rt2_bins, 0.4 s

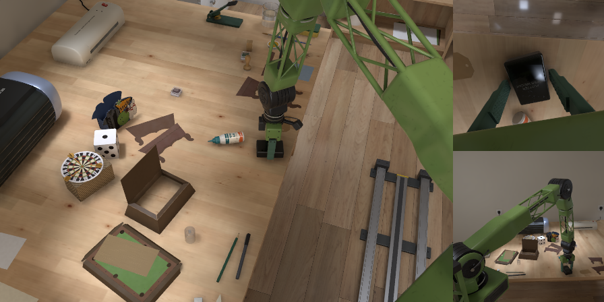R 818 -203 18, 0 0 -100, -75 66 0, 76. Camera 109 617 1146, 51 -45 -73, -65 -76 1

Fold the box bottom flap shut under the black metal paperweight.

0 128 128 128 128 128 128 133
